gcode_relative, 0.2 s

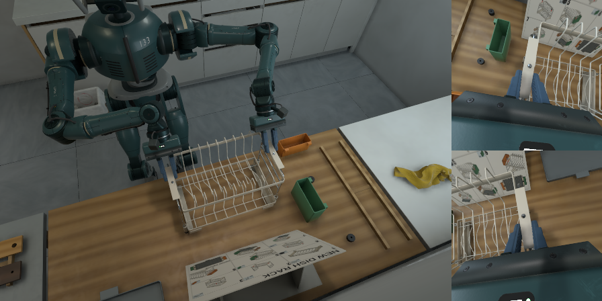R 572 28 229, 62 1 -79, 1 -100 0, 21. L 572 381 228, 62 -1 -78, 0 -100 1, 21. Base. Camera 1034 35 1000, -53 21 -82, 32 95 3

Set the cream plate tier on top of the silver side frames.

T1 G91 G1 X0.0 Y0.4 Z-5.1 A0.0 B0.0 C0.0 S0.2
T2 G91 G1 X-0.3 Y0.4 Z-4.1 A0.0 B0.0 C0.0 S0.7
